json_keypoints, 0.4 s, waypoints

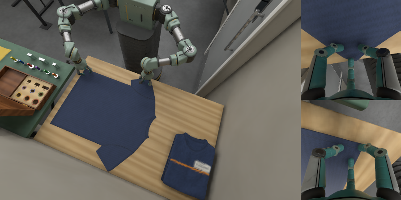R 583 -250 816, 0 0 -100, -97 25 0, 42, tips 0 -29 146, 25 14 147, -25 14 147. L 472 246 816, 0 0 -100, 30 -96 0, 41, tips 0 29 146, 25 -15 146, -24 -14 146. Base. Camera 956 416 1822, -32 -8 -94, -36 93 4
{"right": {"points": [583.1, -250.1, 936.0, 613.3, -257.8, 816.1, 553.7, -242.1, 815.9], "thumb": [0.0, -29.1, 146.4], "index": [24.8, 14.2, 146.6], "middle": [-24.9, 14.4, 146.6]}, "left": {"points": [471.6, 245.7, 935.8, 481.1, 216.3, 815.9, 462.9, 274.9, 815.8], "thumb": [0.0, 29.2, 146.4], "index": [24.7, -14.5, 146.4], "middle": [-24.3, -14.1, 146.4]}, "base": [0.0, 0.0, 0.000]}

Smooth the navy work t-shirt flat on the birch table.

{"right": {"points": [583.7, -250.0, 933.5, 593.8, -252.7, 813.5, 573.9, -247.4, 813.5], "thumb": [0.0, -9.5, 138.7], "index": [-0.2, 0.6, 133.9], "middle": [-0.3, 0.1, 134.0]}, "left": {"points": [471.9, 246.0, 933.3, 474.9, 236.3, 813.3, 469.0, 255.4, 813.3], "thumb": [0.0, 9.1, 138.6], "index": [0.0, 0.0, 134.0], "middle": [0.1, -0.3, 133.9]}, "base": [0.1, 0.1, 0.001]}
